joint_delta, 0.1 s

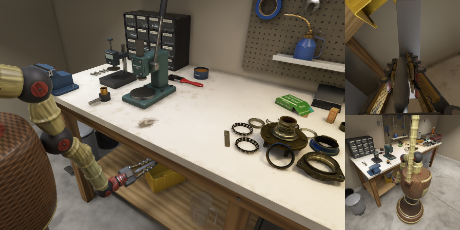R joints 3 115 48 2 12 -77 32, 667 -94 483, 97 -26 2, 20 80 57, 21. Torso joints 259. Camera -40 -754 1380, 70 50 -51, 59 -81 1

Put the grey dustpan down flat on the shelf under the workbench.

R496499497507503492499479
